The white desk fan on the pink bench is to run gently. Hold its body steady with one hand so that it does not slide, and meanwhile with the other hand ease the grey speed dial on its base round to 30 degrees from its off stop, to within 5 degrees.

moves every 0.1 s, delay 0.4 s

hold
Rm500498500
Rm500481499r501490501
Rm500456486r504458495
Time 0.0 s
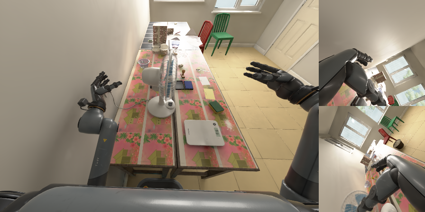C550 R590556343413496549547521586096t517487622i529606624m506607625r482607621e593613233 L441575356557482580580495441096t517513622i529394624m506393625r482393621e439622223

Ri500499500m500444464r505437468
Rm500457457r504447448
Rm500480468r501475453
hold
Rm500498493r500500492
Ri500499501m500500495r500500497
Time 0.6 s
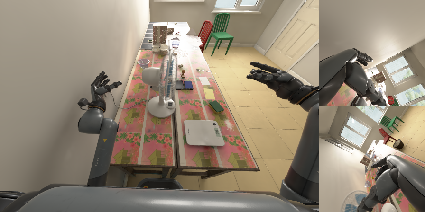C550 R589556343413495549547521586073t517487622i529605624m506549593r487544593e593613233 L441575356558482580580495441096t517513622i529394624m506393625r482393621e439622223

R495506503499498498500t500506502i499489502
R488517509499496495500t500511502i498483502
R482526515498494492500t500512501i499486500
R477533518497493490500t500512500i499491499
R475536519497492489500t500510500i499491500
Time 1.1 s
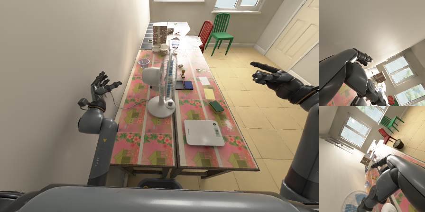C550 R589557343413496549547521586070t517487622i529605624m506544576r487540567e593613233 L441575356558482580580495441096t517513622i529394624m506393625r482393621e439622223

R475537519497491489500t500512500i500494500
R475537519497491489500t500511500i500495500
R474538519497491489500t500504500i500496500
R474538518497491489500t500502500
R475537518497491489500t500502500
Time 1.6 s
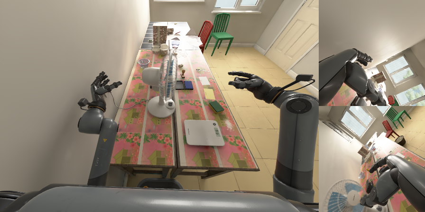C550 R576575353407515535537517591040t517506624i527583625m506544575r487540567e595612237 L441575356557482580580495441096t517513622i529394624m506393625r482393621e440622223

R475537518497491490500t500502500
R475538518497491490500t500501500i500497500
R475538518497491489500t500506499i499492499m500500498r500500498
R475538518497491489500t500501500i500501500m500499500r500500501
R475537518498492490500m500500501r500500501
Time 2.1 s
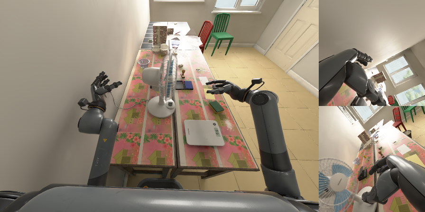C550 R562597362408535517523516596032t517513624i526579625m506544575r487540567e596610246 L441575356557482580580495441096t517513622i529394624m506393625r482393621e440622223

R476536517498492491500m500500501r500500501
R480531515498492492500
R484525512499494493500t500499500
R490516507500496495500
R496506502
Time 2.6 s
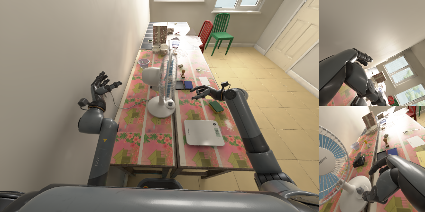C550 R548618371415552499509518598030t517515624i526579625m506544575r487540567e594609259 L441575356557482580581495441096t517513622i529394624m506393625r482393621e440622223

R499501500
hold
Lr500501500
L505504502498500502500t500495502i499506501m500506500r501506500
L513511504496499506500t500489502i499511501m500512500r501512500e497500502
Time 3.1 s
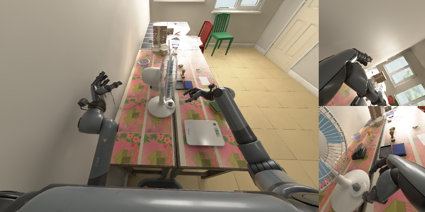C550 R543626375419558493504518598031t517514624i526579625m506544575r487540567e592608265 L441575356557482580580495441096t517513622i529394624m506393625r482393621e440622223

L522519506493499509500i499507501m500512500r501511500e492500503
L527525508491499510500i500505500m500505500r500505500e484500506
L529528508489500511500t500501500i500501500r500502500e476499510
L530530507489500511500t500493501i500506501m500502500r500501500e478499512
L529531506489501510500t500499500i500501500m500502500
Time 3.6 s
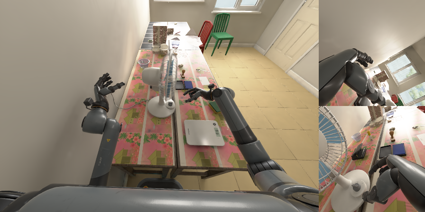C550 R543626375419558493504518598031t517514624i526579625m506544575r487540567e592608265 L446580357558491581581497442084t517504624i528404625m506403625r483404621e438622224

L529530506489502510500t500494501i500504501
L530530506488502510500t500485500i499508500m500505500
L529531506488503510500t500501500i500499500m500501500
L528529506488504509500t500494500i500503500m500503500e498501519
L526526506489505508500t500510498i501494499m500497500
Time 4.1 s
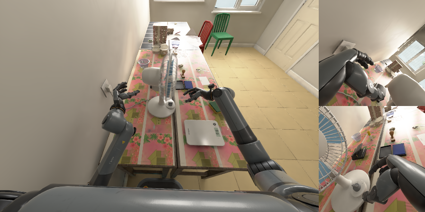C550 R543626375419558493504518598031t517514624i526579625m506544575r487540567e592608265 L462597362557519580581501442076t517499624i528407625m506406625r483406621e431622230

L523522506490505507500t500506499
L519518506491505506500t500507499
L513511504494503504500
L505504502
L501500500499501500500
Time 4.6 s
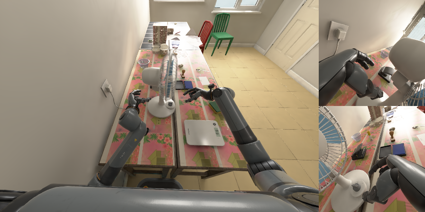C550 R543626375419558493504518598031t517514624i526579625m506544575r487540567e592608265 L477613365557544570577501436074t517498624i528407625m506407625r483406621e432623239

hold
hold
Rt500501500i500499500 L501501501i500501500m500501500
R496503501t500503500i500497500 L505506504500503500500t500496500i499506500m500505500r500505500
R492507502500499500500t500508499i499492499m500500498r500500498 L511511509500506500500
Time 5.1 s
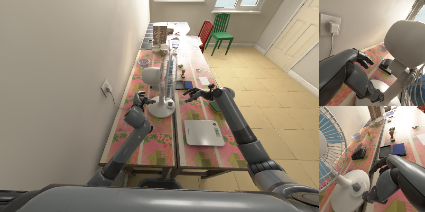C550 R543626375419558493504518598031t517514624i526579625m506544575r487540567e592608265 L480616366557550565575500434078t517500624i528406625m506406625r483406621e432623243

R487511504500498500500t500503500i500497500m500500499r500500499 L517515513500507500500t500496500i499506500m500505500r500505500
R483514505500498500500t500499500i500501500m500500501r500500501 L521518516500508499500t500496500i499505500m500505500r500505500e499498517
R481515505500498500500m500500501r500500501 L522520517500508499500t500496500i499505500m500505500r500505500e500498518
R481516504 L521519516500507500500t500496500i499505500m500505500r500505500e504498518
R480516504500499499500 L521516514500505500500t500496500i500505500m500505500r500505500e502497519
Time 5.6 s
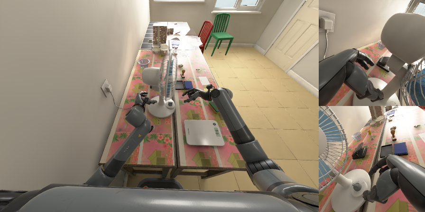C550 R540629375419558491502518598023t517519623i526573625m506544574r487540566e590608266 L485620370562550561570500429069t517497624i527412625m506411625r484410621e432622247

R480515503500498500500 L519514513500503500500t500496500i500505500m500505500r500505500e499495521
R481515502 L514512512500502500500t500496500i500505500m500505500r500505500e502496516
R482513501 L511509509t500496500i500505500m500505500r500505500e506498510
R485511500 L506504504t500496500i500505500m500505500r500505500
R488509499 Lt500496500i500505500m500505500r500505500
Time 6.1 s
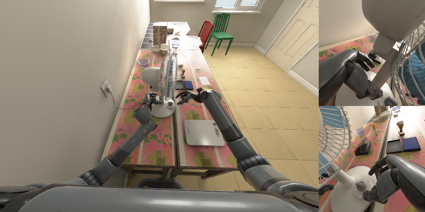C550 R529637377419558488499518598028t517516624i526577625m506544575r487540567e584610270 L497630378568550553562500421056t517491624i527420625m506418625r484418621e433621257

R490507499500499499500 Lt500496500i500505500m500505500r500505500
R491506499 Lt500495500i500505500m500505500r500505500
R495503500500500500500 Lt500495500i500505500m500505500r500505500
Lt500495500i500505500m500505500r500505500
Lt500495500i500505500m500505500r500505500
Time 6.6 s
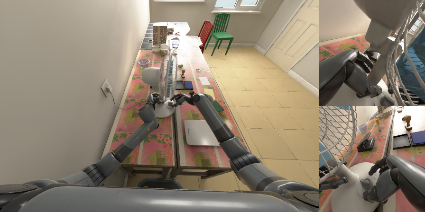C550 R522643377419558488498518598028t517516624i526577625m506544575r487540567e580611270 L500632381569550553561500421044t517486624i526426625m506425625r485425621e434620260

L500500500t499500500i500505500m500505500r500505500
Lt500501500i500505500m500505500r500505500
Rt500504500i500497500 Lt500497500i500501500m500501500r501506500
Rt500506500i500495500 Lt501488498i500503499m500501499
Lt501480496i500506498m500502498
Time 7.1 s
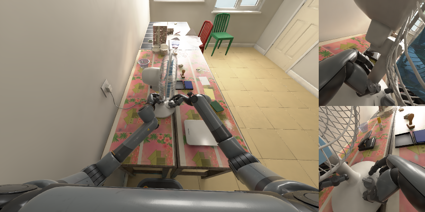C550 R520644377420558487498518598028t517516624i526577625m506544575r487540567e579611271 L500632380569550553561500421031t517481624i525434625m506433625r486432621e434620260

Rt500505500i500495500 Lt502477495i499510497m500505498r500502500
Rt500504500i500495500 Lr500503499
Rt500504500i500495500 Li499512497m500507498r500504499
Rt500504500i500495500 Lt502479495
Rt500504500i500499500
